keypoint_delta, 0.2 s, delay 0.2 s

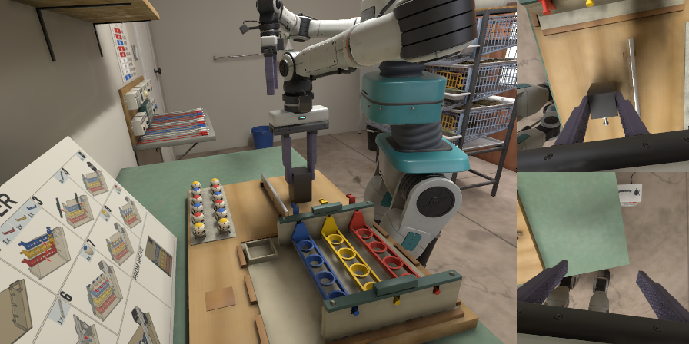R 39 150 1087, 0 100 0, 13 0 99, 128. L 80 311 686, 0 100 0, -98 0 -20, 45. Base. Camera 396, -3 39 92, 100 7 0

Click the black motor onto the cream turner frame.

L493461484509500501489500497 B500500500
